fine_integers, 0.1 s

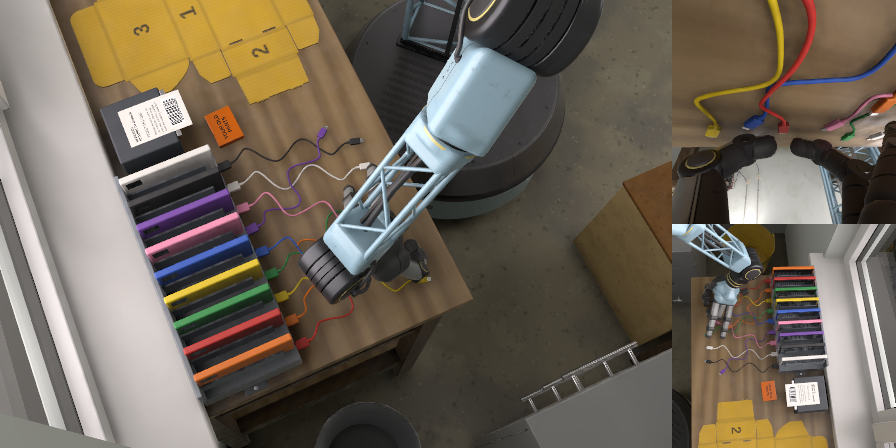R 617 56 754, -58 25 -78, -52 -85 11, 15, tips 0 -21 158, 30 125 157, 0 18 160, -30 125 157. Camera 1074 107 2052, -31 -13 -94, -38 92 0
61746,5575,75370,-27675,8343,10168,1524,0,-2080,15827,3034,12492,15668,0,1774,16014,-3034,12506,15659

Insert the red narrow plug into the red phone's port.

61759,5582,74753,-27671,8357,10152,1540,0,-2057,15818,3034,12491,15669,0,1767,16021,-3034,12523,15643
